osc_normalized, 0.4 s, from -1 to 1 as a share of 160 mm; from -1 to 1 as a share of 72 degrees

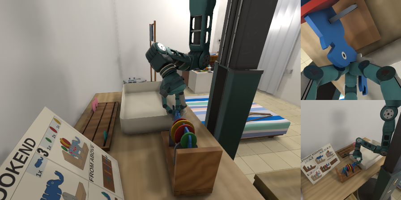R 167 196 125, -17 1 -99, 61 -79 -11, 0, tips 0 -9 152, 4 2 149, -9 5 153. Base. Camera 230 681 404, 8 -90 -42, -100 -7 -2

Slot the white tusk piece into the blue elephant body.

[-0.002, -0.013, 0.022, 0.024, 0.005, -0.004, 1.00, 0.000, -0.006, -0.006, 0.006, 0.003, -0.003, 0.000, 0.000, 0.000, 0.000, 0.000, 0.000]
